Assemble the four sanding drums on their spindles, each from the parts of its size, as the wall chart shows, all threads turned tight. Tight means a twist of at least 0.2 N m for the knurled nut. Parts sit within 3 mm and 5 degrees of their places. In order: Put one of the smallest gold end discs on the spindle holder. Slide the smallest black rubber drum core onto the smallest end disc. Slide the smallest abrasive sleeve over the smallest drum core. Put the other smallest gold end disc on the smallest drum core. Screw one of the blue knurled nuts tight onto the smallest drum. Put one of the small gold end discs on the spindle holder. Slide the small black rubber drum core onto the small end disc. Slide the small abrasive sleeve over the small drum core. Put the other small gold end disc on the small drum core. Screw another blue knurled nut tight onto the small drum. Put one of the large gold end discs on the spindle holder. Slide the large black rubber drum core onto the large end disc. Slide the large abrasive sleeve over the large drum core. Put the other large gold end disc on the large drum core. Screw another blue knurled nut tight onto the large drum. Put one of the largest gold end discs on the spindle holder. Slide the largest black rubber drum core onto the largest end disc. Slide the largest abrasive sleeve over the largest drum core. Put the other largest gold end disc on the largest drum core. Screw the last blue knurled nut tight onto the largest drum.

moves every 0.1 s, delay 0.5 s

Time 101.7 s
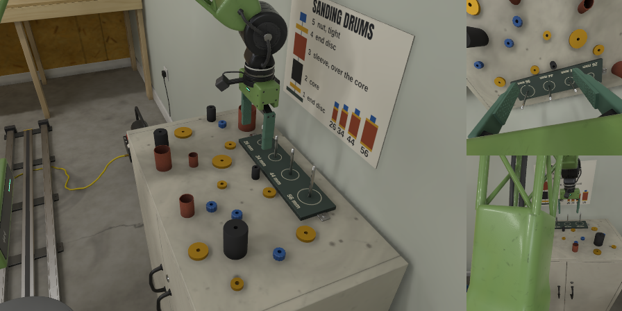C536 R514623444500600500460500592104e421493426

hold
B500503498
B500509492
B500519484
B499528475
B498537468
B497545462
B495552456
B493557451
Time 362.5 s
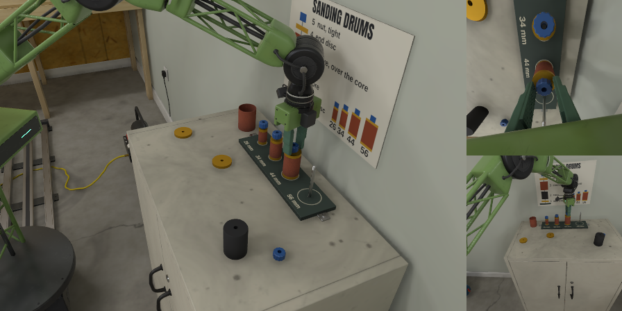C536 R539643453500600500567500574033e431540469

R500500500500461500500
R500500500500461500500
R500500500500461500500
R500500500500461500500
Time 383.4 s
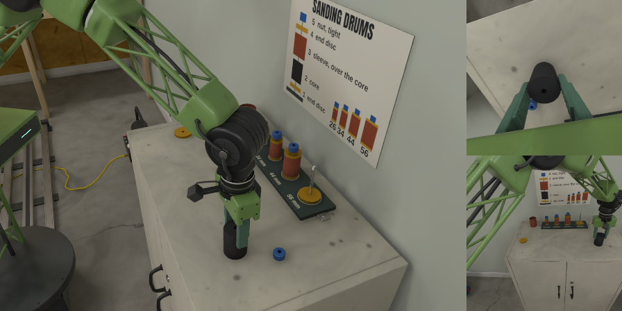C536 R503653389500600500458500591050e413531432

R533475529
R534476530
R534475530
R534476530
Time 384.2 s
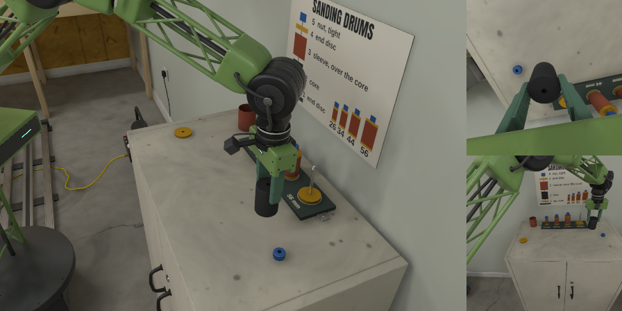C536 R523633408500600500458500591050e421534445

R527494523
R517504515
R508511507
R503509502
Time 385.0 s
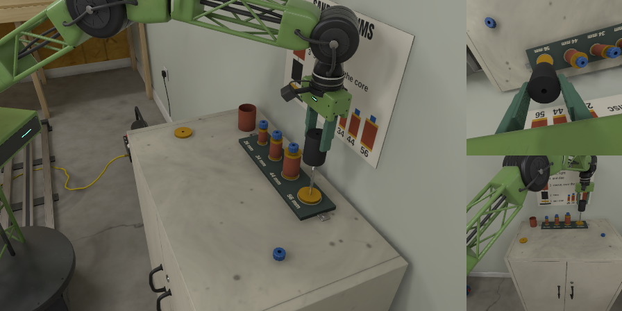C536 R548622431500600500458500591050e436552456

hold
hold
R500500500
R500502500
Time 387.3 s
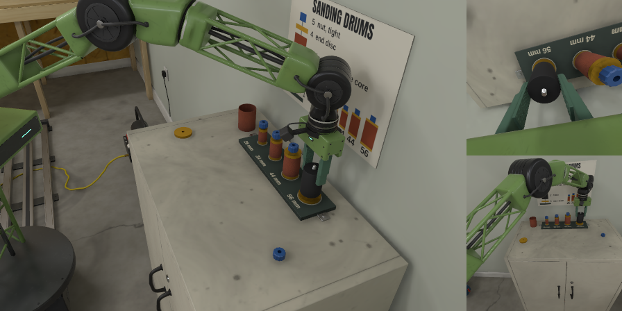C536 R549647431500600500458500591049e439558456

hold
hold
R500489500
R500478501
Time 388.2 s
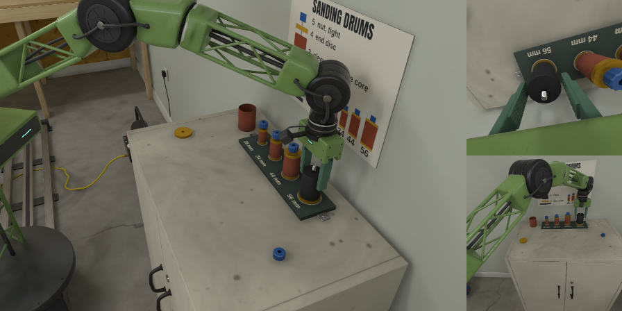C536 R549645431500600500458500591062e438556456

R480495547
R480498547
R480500547
R480501547
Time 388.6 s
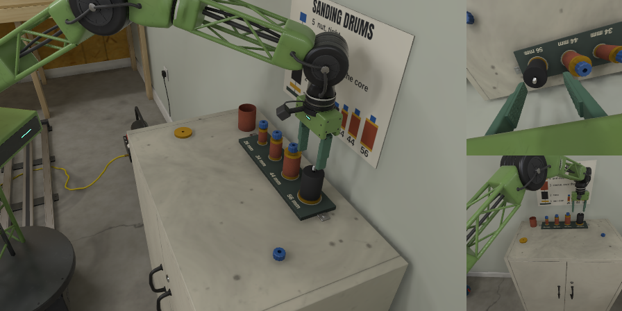C536 R545633440500600500458500591070e432544463

R480501547
R480501547
R480501547
R480501547
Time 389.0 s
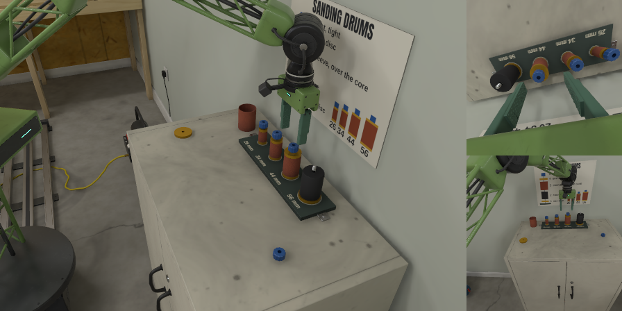C536 R535631461501600500458500591070e425531475

R479501547
R479503547
R480505546
R482509542
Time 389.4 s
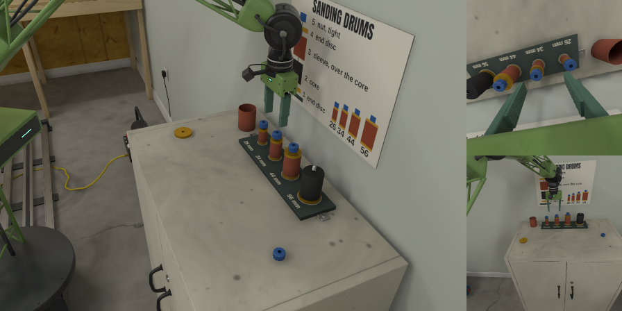C536 R526632481501600500458500591071e419523487

R485512536
R490514524
R495515512
R498511504
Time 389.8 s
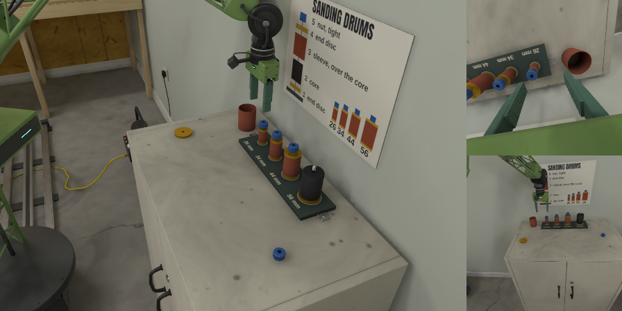C536 R516633502501600500458500591070e413517498

R500504501
hold
R500501500
hold
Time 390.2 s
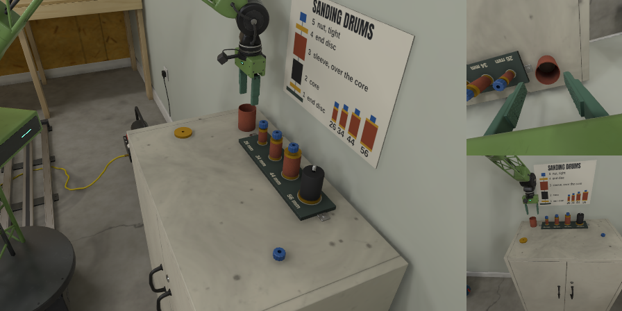C536 R510639516500600500458500591070e412516504

hold
hold
R500506500
R501513500
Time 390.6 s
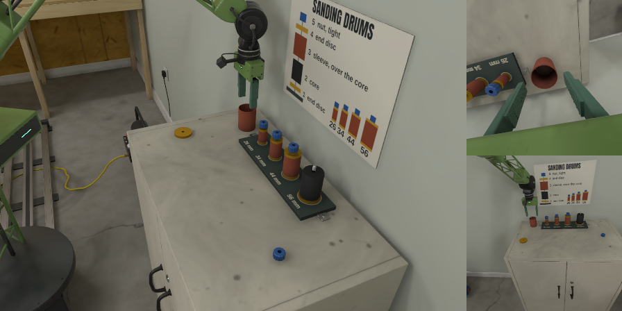C536 R510641516500600500458500591071e412517504

R501520500
R500522500
R500519500
R500513500
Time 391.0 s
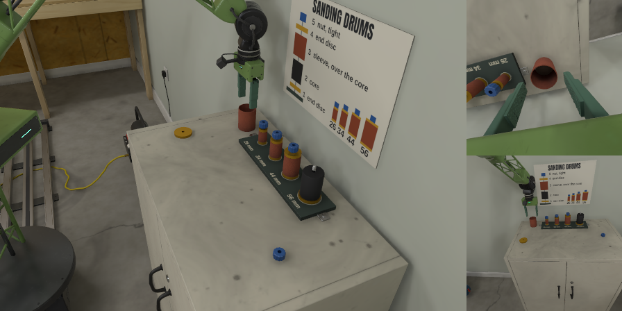C536 R510642516500600500458500591070e413517504

R500507500
R500504500
hold
hold
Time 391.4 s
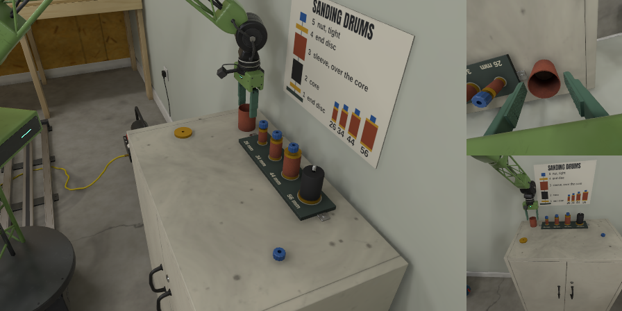C536 R510651516500600500458500591071e416521505

R500500500500501500482
hold
hold
hold
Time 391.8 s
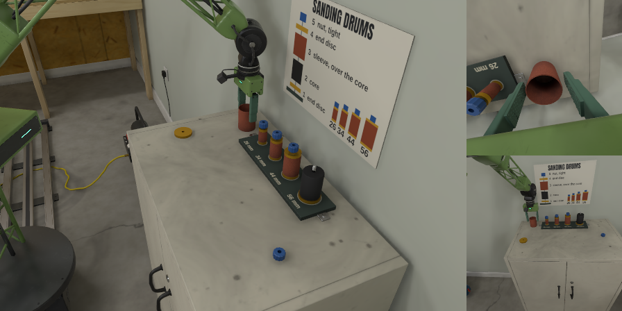C536 R510653516500600500458500591071e417522505

hold
hold
R500490500
R501478498
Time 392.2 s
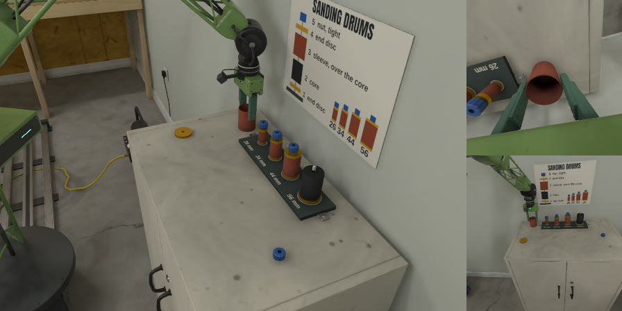C536 R510653516500600500459500591055e417522505

R503465493
R506459486
R510460476
R513467468
R516475461
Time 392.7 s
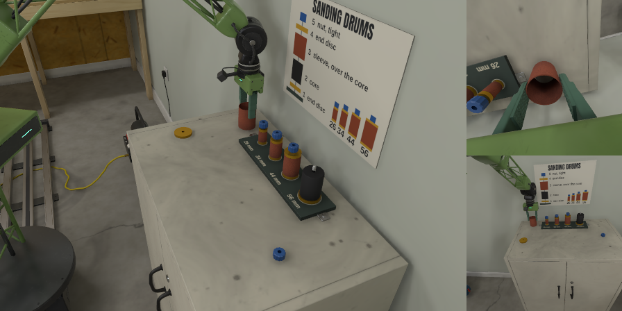C536 R510648516500600500459500591054e415520505

R518481457
R520487455
R520491455
R519493454
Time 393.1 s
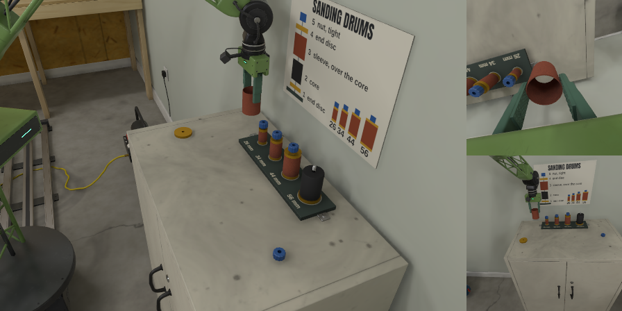C536 R515631506500600500459500591054e412516499

R520493454
R520493454
R519493453
R519493453
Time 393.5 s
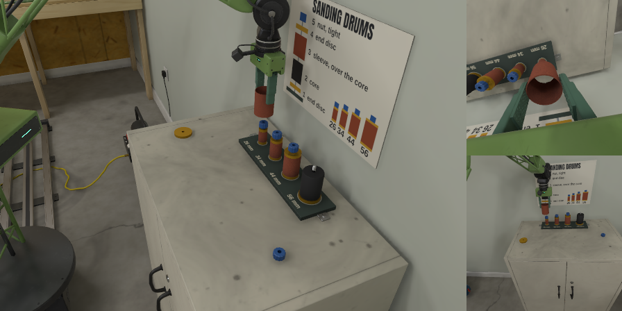C536 R524624487500600500459500591054e416520488

R520493454
R520494454
R520496454
R519499455
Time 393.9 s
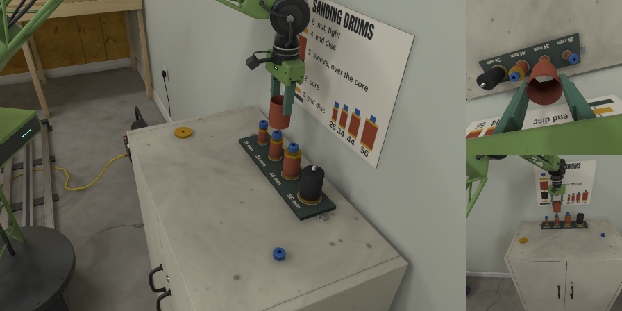C536 R533621466500600500459500591054e422527477

R518504459
R513512469
R509519481
R504521492
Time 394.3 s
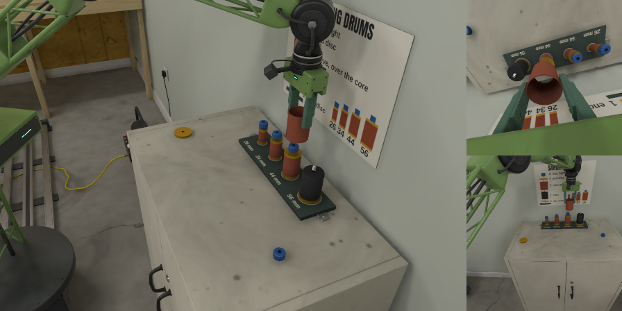C536 R542618446500600500459500591054e429539465

R501519498
R500511500
R500505500
hold
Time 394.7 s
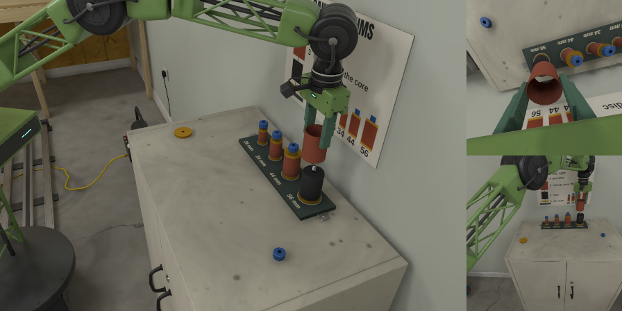C536 R548623432500600500459500591054e436552457

hold
hold
hold
hold
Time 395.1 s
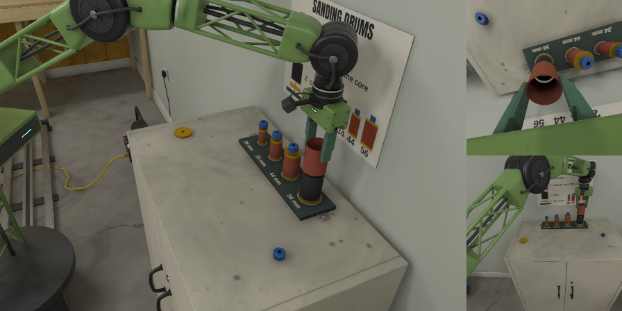C536 R549628431500600500459500591054e436553456

hold
R501502501
R501504501
R500506500
R500505500
R500505500
R500505500
hold
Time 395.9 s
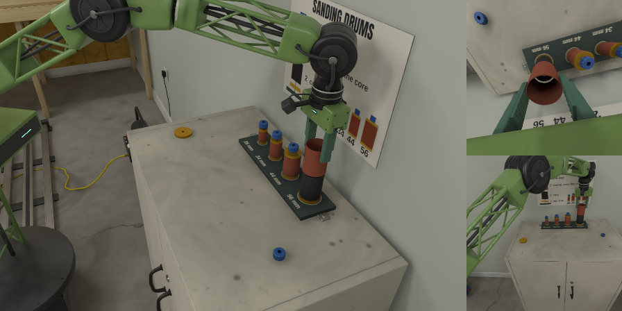C536 R549629431500600500459500591054e437553456

hold
hold
hold
R500510500
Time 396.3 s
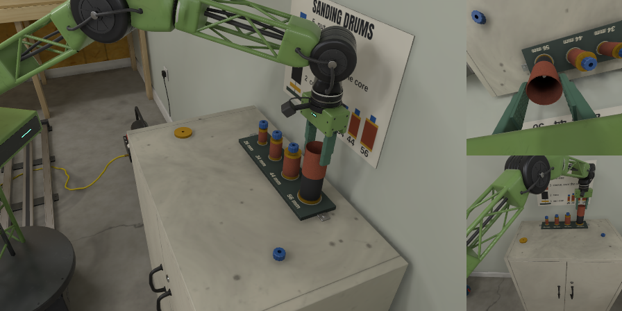C536 R549631431500600500459500591055e437553456

R500522500
R500534500
R500539500
R500533501
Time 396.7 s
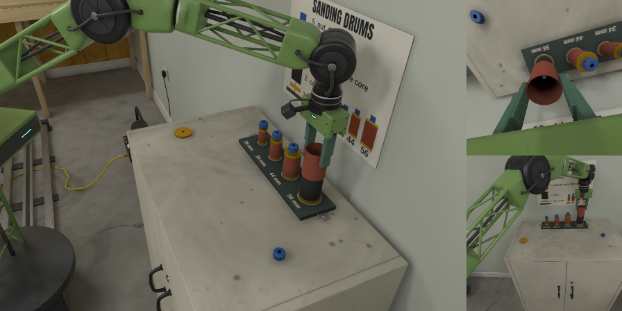C536 R549632431500600500459500591054e437553456

R500523500
R499512500
R500508500500500501510
hold
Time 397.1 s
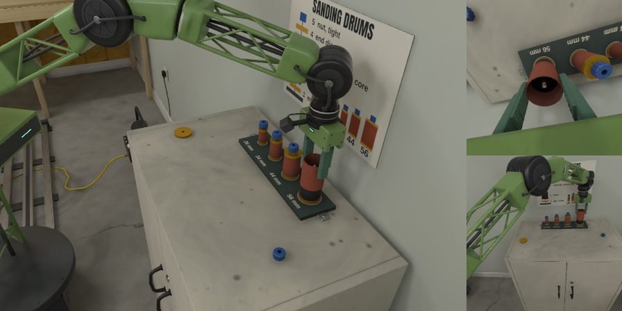C536 R549645431500600500459500591055e439557456

hold
hold
hold
hold
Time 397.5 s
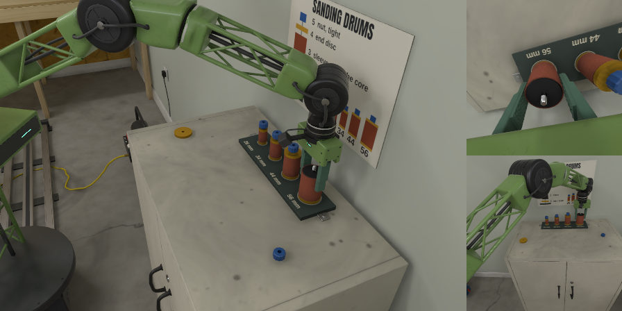C536 R549650431500600500459500591056e440559456

hold
hold
hold
R500489500
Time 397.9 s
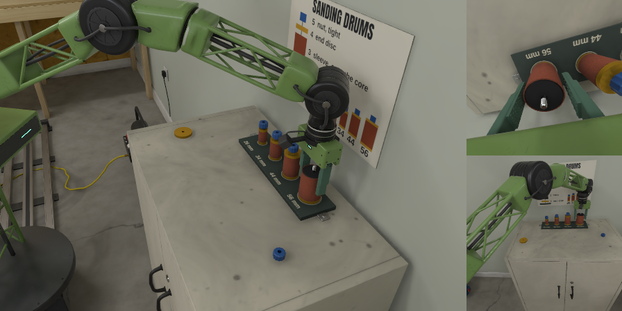C536 R549651431499600500459500591065e440559456

R500477500
R498465502
R494461505500500500503
R484465514
R473476524
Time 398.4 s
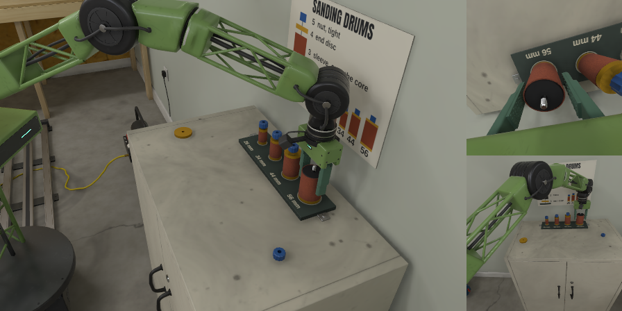C536 R549650431499600500459500591065e440559456

R465489531
R462499533
R461505534
R461509534
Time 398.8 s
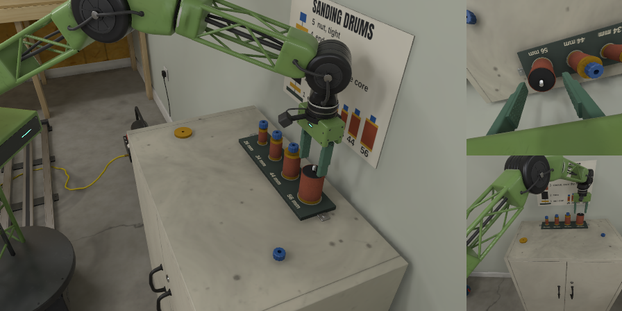C536 R545634434500600500459500591068e434549458

R461510533
R461511534
R461511535
R461510533
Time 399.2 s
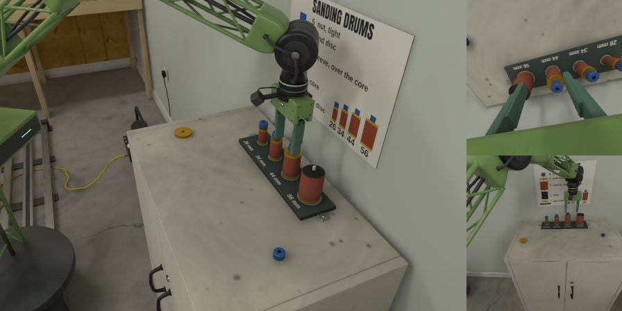C536 R529633448500600500459500591068e422529467

R461510533
R461510534
R462510534
R462511534
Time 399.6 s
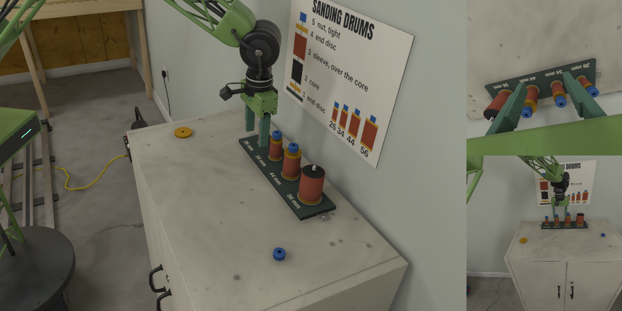C536 R511638463500600500459500591068e411516475

R461511534
R461511534
R462511534
R462513533
